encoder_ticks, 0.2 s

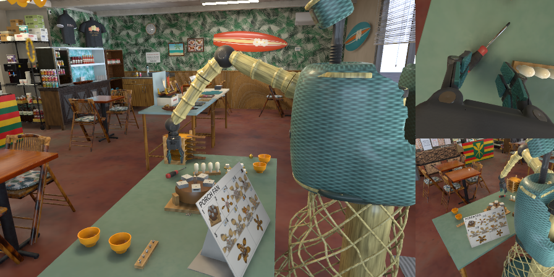R joints 117 14 6 83 -41 -37 102, 849 -362 873, 3 -20 -98, -98 -20 1, 62. Torso joints 728. Base. Camera 246 1259 1491, 23 -93 -27, -97 -23 -2
3377,2208,2120,2994,1581,1631,3211,62,728,0,0,2048

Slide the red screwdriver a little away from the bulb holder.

3320,2150,2092,2897,1673,1562,3381,62,729,0,0,2048
